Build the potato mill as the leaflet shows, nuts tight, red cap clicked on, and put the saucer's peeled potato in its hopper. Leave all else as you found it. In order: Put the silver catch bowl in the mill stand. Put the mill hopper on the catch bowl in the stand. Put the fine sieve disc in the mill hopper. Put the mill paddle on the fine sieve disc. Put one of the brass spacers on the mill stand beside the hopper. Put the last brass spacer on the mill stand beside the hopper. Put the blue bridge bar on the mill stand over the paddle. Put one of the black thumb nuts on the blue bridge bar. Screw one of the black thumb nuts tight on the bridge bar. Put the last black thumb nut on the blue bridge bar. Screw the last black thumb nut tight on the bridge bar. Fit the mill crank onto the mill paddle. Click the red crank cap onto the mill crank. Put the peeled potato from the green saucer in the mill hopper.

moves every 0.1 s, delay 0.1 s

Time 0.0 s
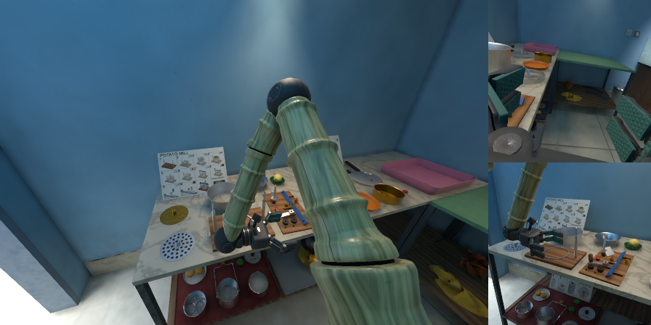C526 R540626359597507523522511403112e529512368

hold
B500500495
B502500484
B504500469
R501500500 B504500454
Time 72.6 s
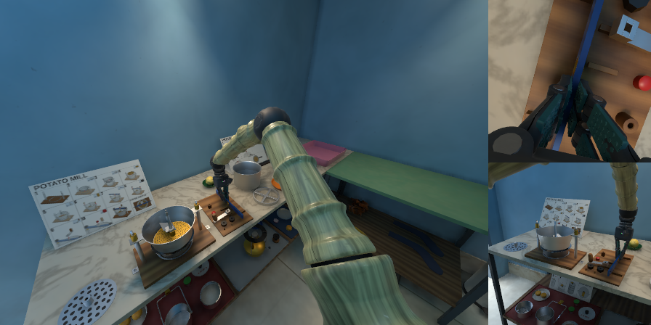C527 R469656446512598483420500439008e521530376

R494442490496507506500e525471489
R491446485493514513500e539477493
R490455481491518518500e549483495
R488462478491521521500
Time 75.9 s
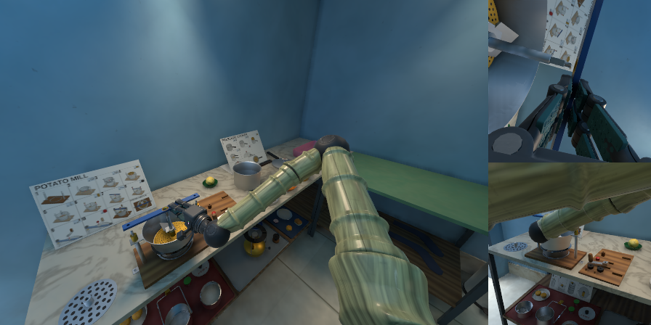C526 R431613379420502560499400503008e575555383

R499505500
R499505499
R501505499
R502505499
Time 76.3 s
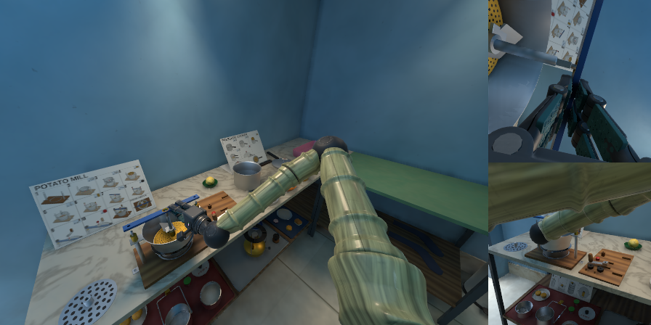C526 R430616379420503560499400503008e574556384

R502505499
R501505499
R500505499
R499505499
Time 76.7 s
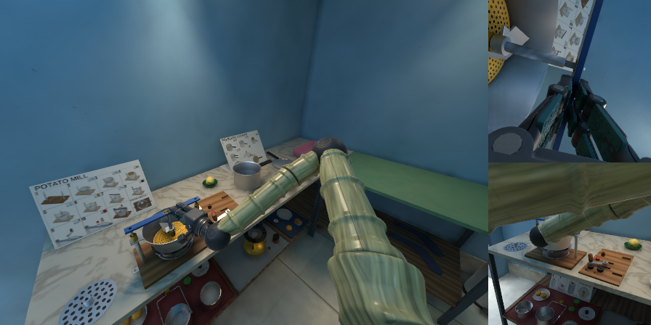C526 R431618379420503560499400503008e574558384

R499506500
R500506500
R500505500
R500505500
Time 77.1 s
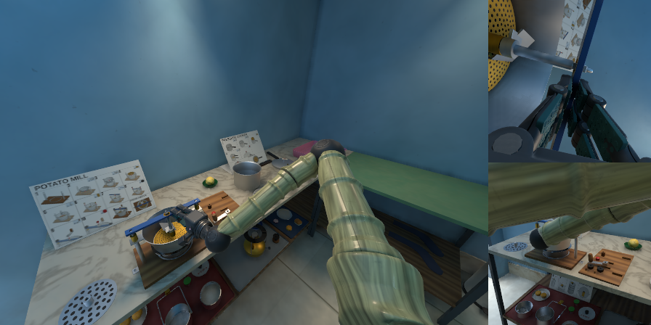C526 R431621379420503560499400503008e573559385

R499505500
R499503500
hold
hold
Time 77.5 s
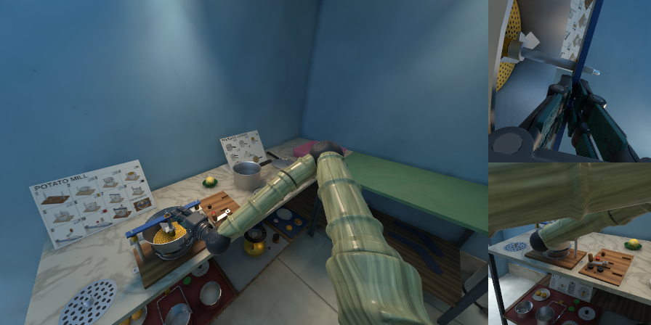C526 R431623379420502560499400503008e572561385

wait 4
R499499501
hold
hold
R500500500
hold
hold
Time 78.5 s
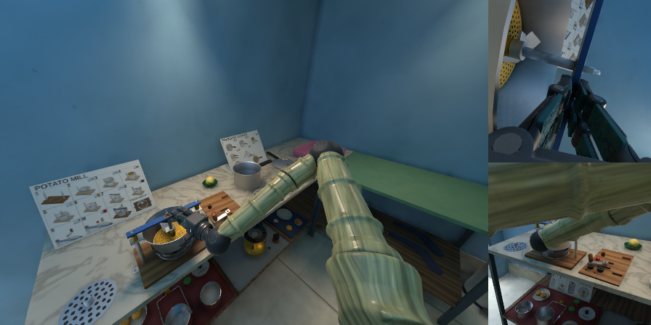C526 R431623379420503560499400503008e572561385

hold
R499499499500500500512
hold
hold
hold
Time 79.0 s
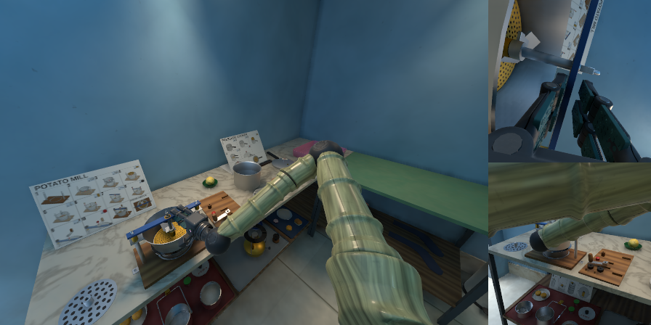C526 R431623379420503560499400503020e572561385

R500500500
R502493507496503500500
R504482518491507500500
R509470529485512501500
R515463538479517503500
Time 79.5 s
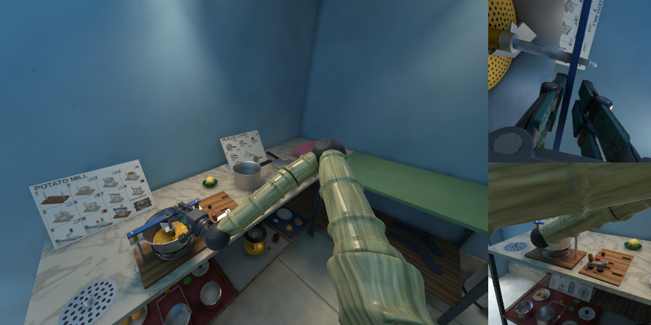C526 R432619383423507564500401510020e574557384

R522462544474522505500
R527465544471525506500
R529473539470528508500
R532480534469531509500
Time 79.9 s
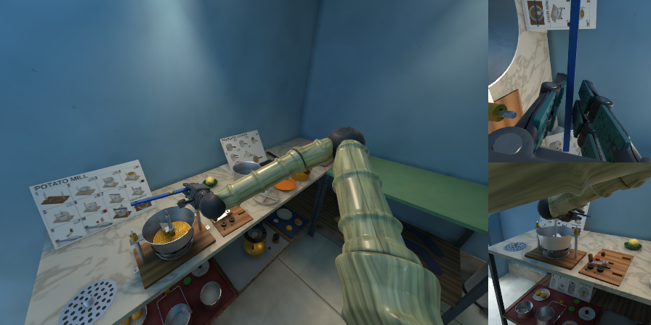C526 R441604401444529578514411544020e583545378

R534492527468532510500
R534502520469533511500e505500498
R532512512470535511500e501506502
R529521505471536511500
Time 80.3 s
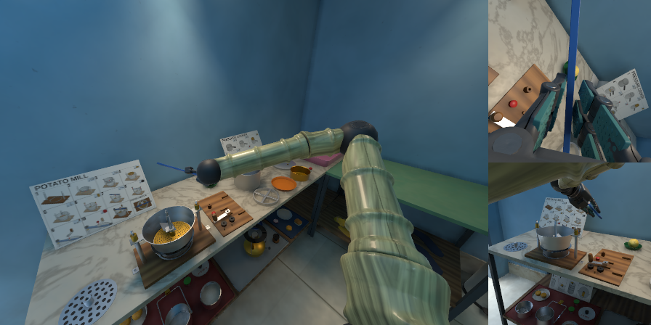C526 R456600413474560576552443563020e587541375

R525531497472535510500
R523539491472536510500
R518547486473536510500
R513554482473536509500
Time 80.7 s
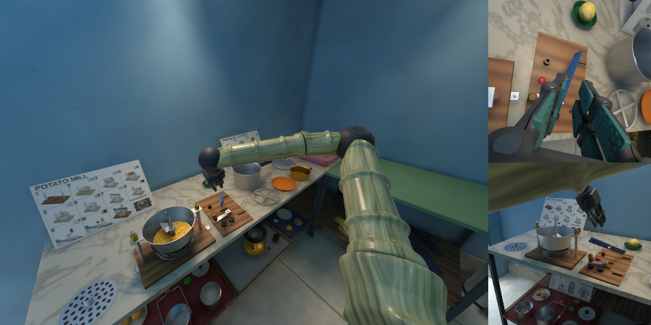C526 R468613413497586550589479541020e588547377

R509557479473534507500
R504556478475531506500e497532508
R501548481480525505500
R500535487486517503500
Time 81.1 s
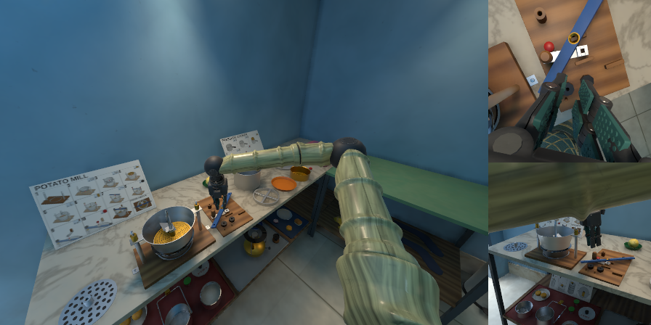C526 R472636404502599513600498495020e587558380

R499520492492509502500
hold
R500501498500501500500
hold
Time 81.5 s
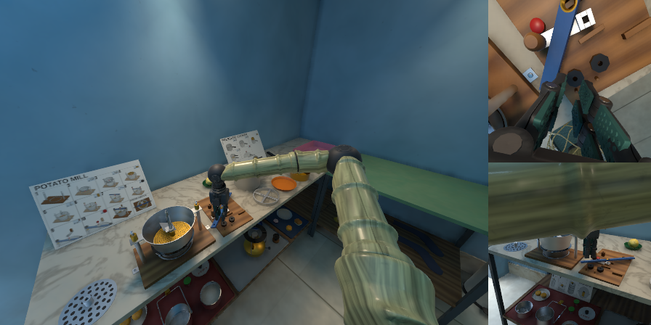C526 R471646400500600499598500479020e587564381

R500500500500500500522
R497498507501499499500
R494496518502499498500
R489492530508499493500
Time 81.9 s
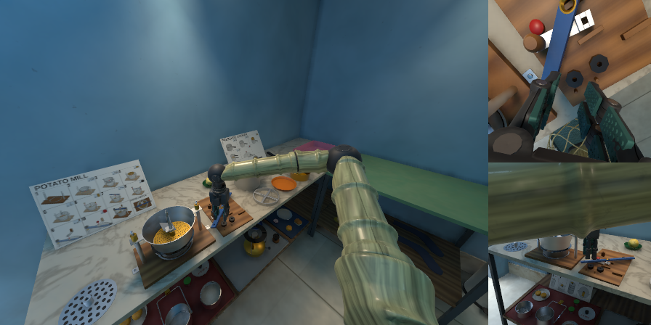C526 R471646401501600500598499479042e586563382

R485488539515498486500
R483485544520497482500e446478509
R482484546522496480500e442480507
R487489540520496482500
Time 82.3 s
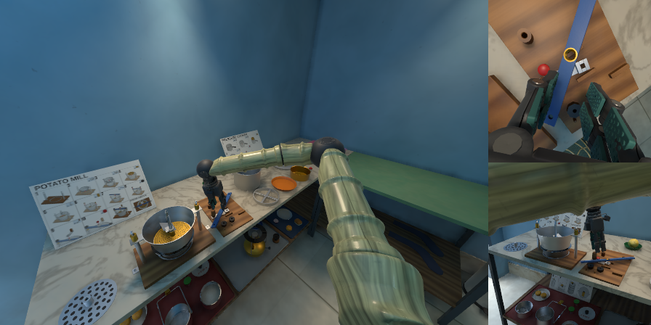C526 R466642417518597518597486480042e569556385

R492498531517497485500
R498506521513498489500
R502512512
R504512505503499498500
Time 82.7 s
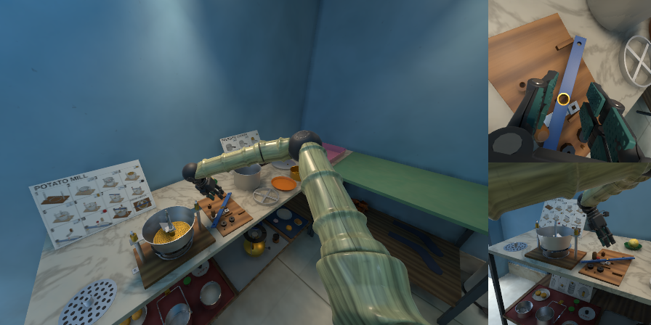C526 R462640432537584541593470479042e551552386

hold
hold
hold
R500500500
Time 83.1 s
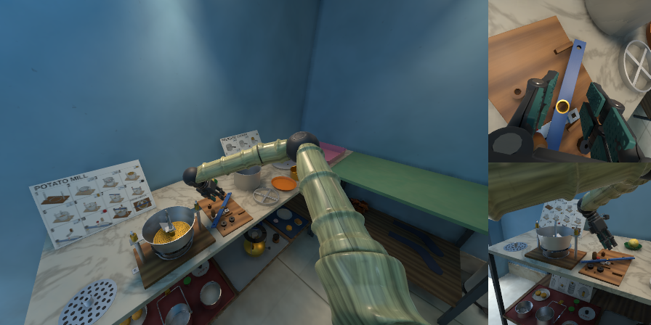C526 R463643433538582543593468479042e551553386

hold
R501501500
hold
hold
